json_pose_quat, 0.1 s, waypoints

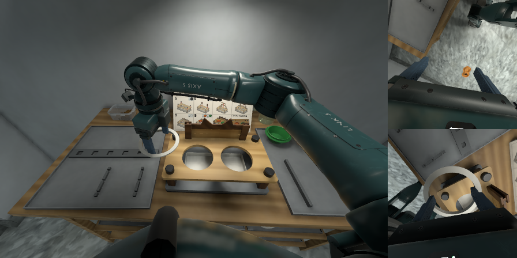R 437 45 207, 0 -1 -100, 90 -44 1, 85. L 238 411 276, 1 0 -100, -98 -18 -1, 110. Base. Head -10 42. Camera 111 -13 535, 73 -12 -67, -17 -99 0
{"right": {"position": [0.437, 0.045, 0.207], "rotation": [0.004, 0.849, 0.528, 0.000], "gripper": 0.085}, "left": {"position": [0.238, 0.411, 0.276], "rotation": [0.003, -0.767, 0.642, -0.003], "gripper": 0.110}, "base": [0.000, 0.000, 0.000], "head": [-0.166, 0.733]}

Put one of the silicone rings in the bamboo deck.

{"right": {"position": [0.437, 0.044, 0.207], "rotation": [0.004, 0.851, 0.526, -0.001], "gripper": 0.098}, "left": {"position": [0.239, 0.411, 0.277]}, "base": [-0.001, -0.004, -0.001], "head": [-0.176, 0.733]}
